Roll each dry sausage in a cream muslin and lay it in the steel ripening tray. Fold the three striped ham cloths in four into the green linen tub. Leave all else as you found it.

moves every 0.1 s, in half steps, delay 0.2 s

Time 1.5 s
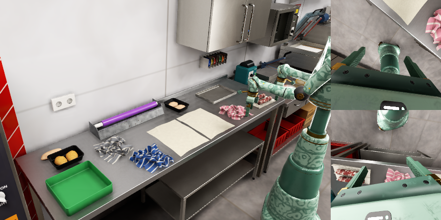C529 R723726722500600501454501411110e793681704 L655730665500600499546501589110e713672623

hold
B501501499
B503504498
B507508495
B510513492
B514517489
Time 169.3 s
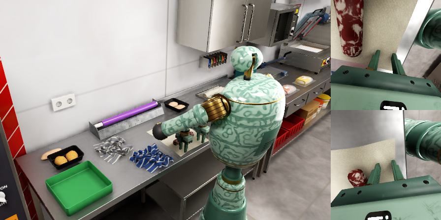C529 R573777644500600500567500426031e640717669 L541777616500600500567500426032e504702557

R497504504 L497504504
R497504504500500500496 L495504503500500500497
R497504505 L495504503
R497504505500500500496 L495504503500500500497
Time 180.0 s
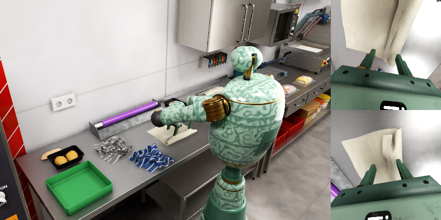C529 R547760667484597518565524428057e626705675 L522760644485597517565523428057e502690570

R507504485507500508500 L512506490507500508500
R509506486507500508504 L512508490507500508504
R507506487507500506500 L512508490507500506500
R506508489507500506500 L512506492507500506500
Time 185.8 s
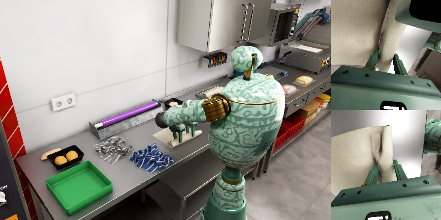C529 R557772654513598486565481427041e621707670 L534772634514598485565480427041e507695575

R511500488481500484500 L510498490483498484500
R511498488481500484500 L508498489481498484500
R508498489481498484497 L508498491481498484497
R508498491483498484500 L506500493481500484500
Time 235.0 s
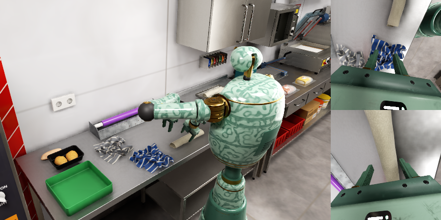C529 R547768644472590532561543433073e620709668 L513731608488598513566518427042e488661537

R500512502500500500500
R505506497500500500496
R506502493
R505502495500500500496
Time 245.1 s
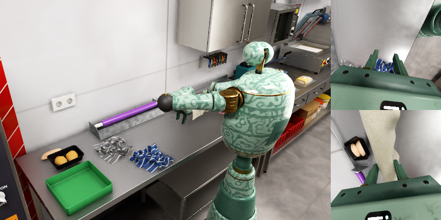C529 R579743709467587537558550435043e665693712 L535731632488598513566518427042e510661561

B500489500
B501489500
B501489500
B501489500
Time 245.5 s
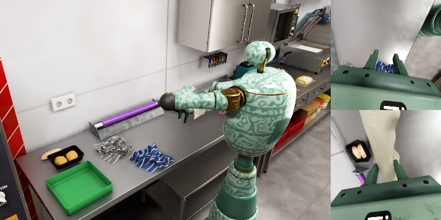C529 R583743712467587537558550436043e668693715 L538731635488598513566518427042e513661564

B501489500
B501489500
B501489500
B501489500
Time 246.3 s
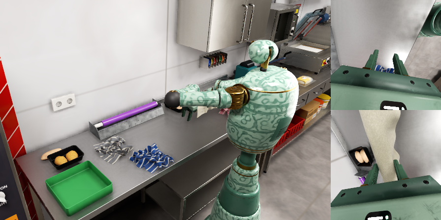C529 R589743718467587537558550435043e674693722 L545731642488598513566518427042e519661571

B500494500
B500494500
B501495500
B501496500
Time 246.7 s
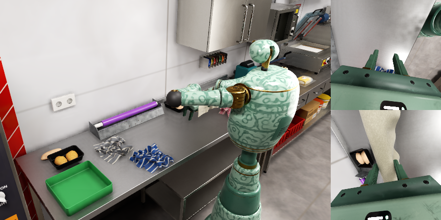C529 R591743720467587537558550436043e676693724 L547731644488598513566518427042e521661573

hold
B500499501
hold
B500499500
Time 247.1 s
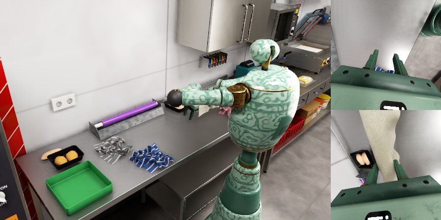C529 R591743722467587537558550435043e677693726 L547731645488598513566518427042e522661574

B500498499
B500497500
B500496500
B500495500
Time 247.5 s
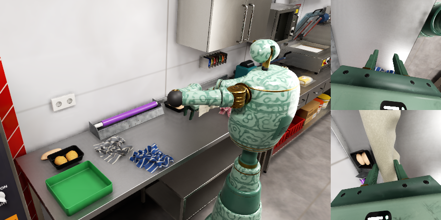C529 R592743722467587537558550436043e677693726 L548731645488598513566518427042e523661574

B500494500
B501493500
B501492500
B501491500
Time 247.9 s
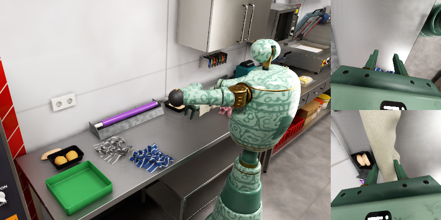C529 R593743723467587537558550436043e679693727 L549731646488598513566518427042e524661576

B501491500
B501490500
B501490500
B501489500
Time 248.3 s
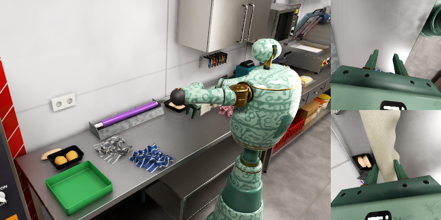C529 R596743726467587537558550436043e681693730 L552731650488598513566518427042e527661578

B501489500
B500489500
B500489500
B501489500
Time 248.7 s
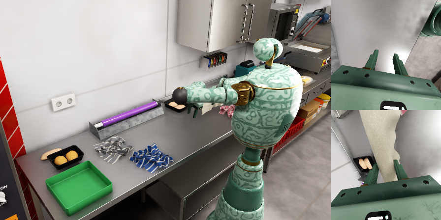C529 R599743730467587537558550436043e684693733 L555731653488598513566518427042e530661582

B501489500
B501489500
B501489500
B501490500
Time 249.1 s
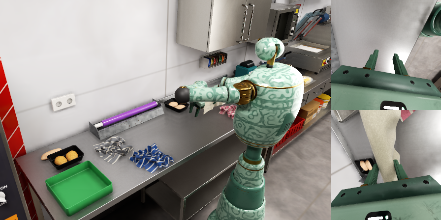C529 R602743733467587537558550436043e687693736 L558731656488598513566518427042e533661585

B501491500
B501491500
B501492500
B500493500
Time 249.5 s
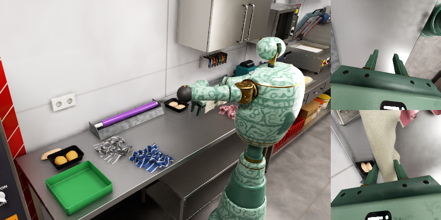C529 R605743736467587537558550436043e690693740 L561731659488598513566518427042e536661588

B500494500
B500494500
B501495500
B501496500
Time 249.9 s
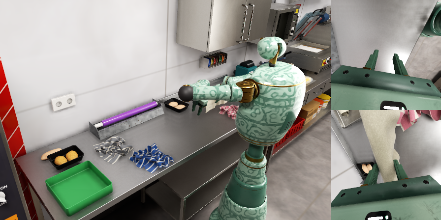C529 R607743738467587537558550436043e692693742 L563731661488598513566518427042e538661590

hold
hold
B500499500
hold
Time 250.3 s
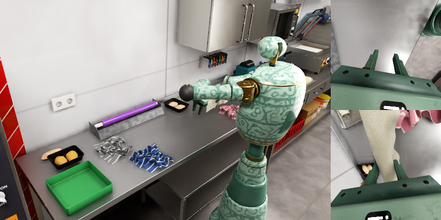C529 R608743739467587537558550436043e693693743 L564731663488598513566518427042e539661591

B500498500
B500497500
B500496500
B500495500
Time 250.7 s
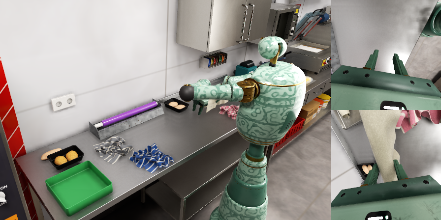C529 R608743739467587537558550436043e694693743 L564731663488598513566518427042e539661592

B500494500
B501493500
B501492500
B501491500
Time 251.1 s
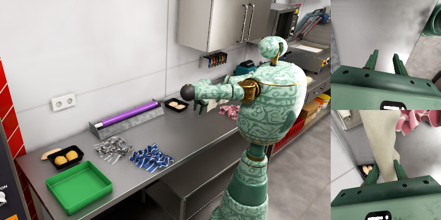C529 R609743740467587537558550436043e695693745 L565731664488598513566518427042e541661593

B501491500
B501491500
B500490500
B500489500
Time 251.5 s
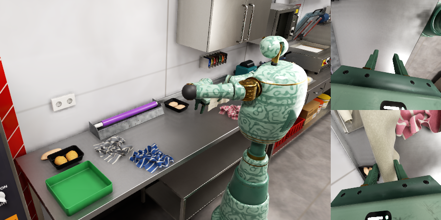C529 R612743744467587537558550436043e698693747 L568731667488598513566518427042e543661596

B501489500
B501489500
B501489500
B501489500
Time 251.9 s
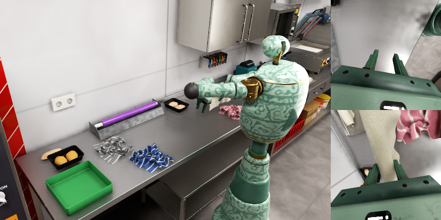C529 R615743747467587537558550436043e701693750 L571731670488598513566518427042e546661599

B501489500
B501489500
B501489500
B501490500
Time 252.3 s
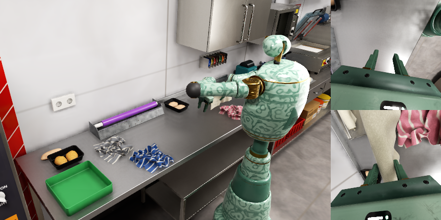C529 R618743750467587537558550436043e704693754 L574731673488598513566518427042e549661602

B501491500
B501491500
B501491501
B500492501
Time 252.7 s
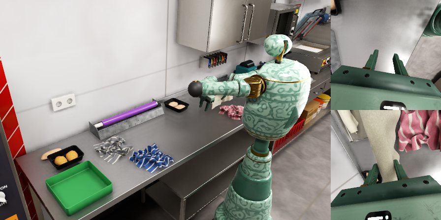C529 R621743753467587537558550436043e707693757 L577731676488598513566518427042e552661605

B500494500
B500495499
B501495500
B501496500
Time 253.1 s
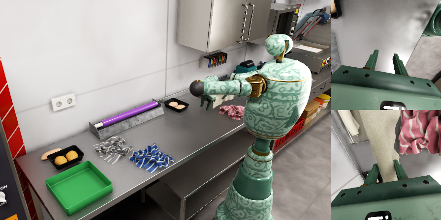C529 R623743755467587537558550436043e709693759 L579731679488598513566518427042e554661607

B500497500
hold
hold
B500499500
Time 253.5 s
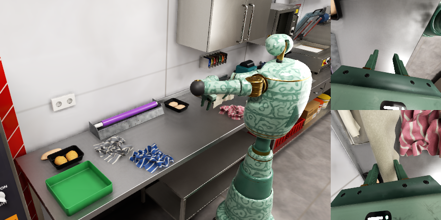C529 R624743757467587537558550436043e710693761 L580731680488598513566518427042e555661609

B500498500
B501497500
B501497500
B500496500
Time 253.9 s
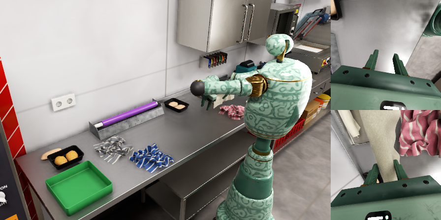C529 R625743757467587537558550436043e710693761 L581731680488598513566518427042e556661609

B500495500
B501493500
B501492500
B500492500
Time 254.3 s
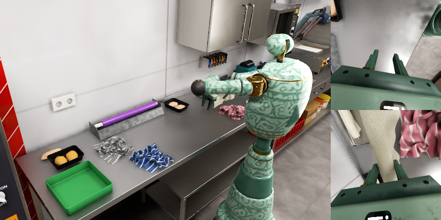C529 R626743758467587537558550436043e711693762 L582731681488598513566518427042e557661610

B500491500
B501491500
B501490500
B501490500
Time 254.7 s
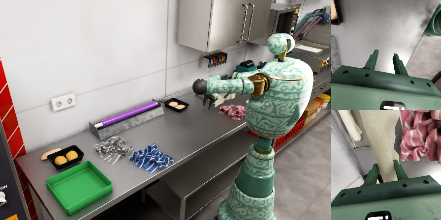C529 R628743760467587537558550436043e714693764 L584731684488598513566518427042e559661613

B501489500
B501489500
B501489500
B501489500
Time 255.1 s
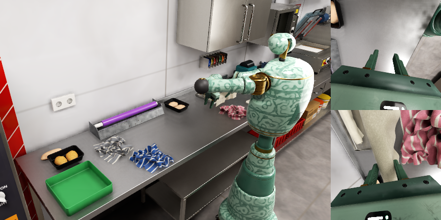C529 R631743764467587537558550436043e717693768 L587731687488598513566518427042e562661616

B501489500
B501489500
B501489500
B501489500
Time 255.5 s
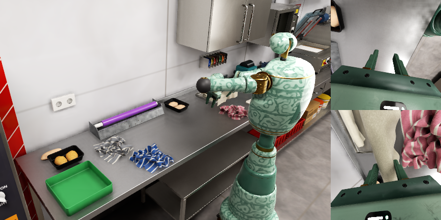C529 R634743767467587537558550436043e720693771 L590731690488598513566518427042e565661619

B501490500
B501490500
B500491500
B500492500
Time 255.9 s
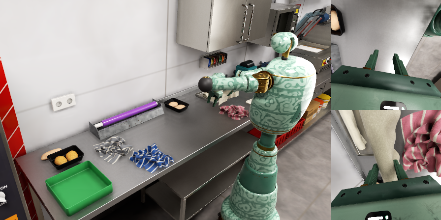C529 R637743770467587537558550436043e723693774 L594731694488598513566518427042e568661623

B501493500
B501493500
B500494500
B500495500
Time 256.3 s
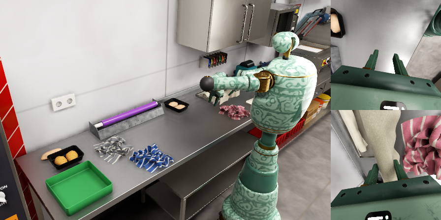C529 R640743773467587537558550436043e725693777 L596731696488598513566518427042e571661625

B501496500
B501496500
hold
hold
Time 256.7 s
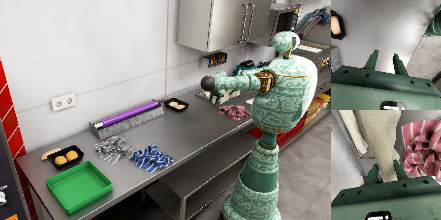C529 R641743774467587537558550436043e727693778 L597731698488598513566518427042e572661627

B500495500
B501484500
B502475501
B502475501
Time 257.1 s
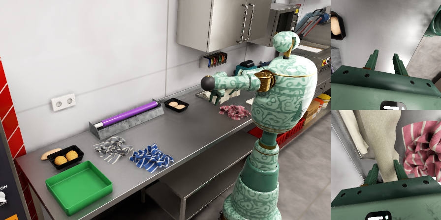C529 R642743775467587537558550436043e728693779 L598731698488598513566518427042e573661628

B501484500
hold
hold
hold
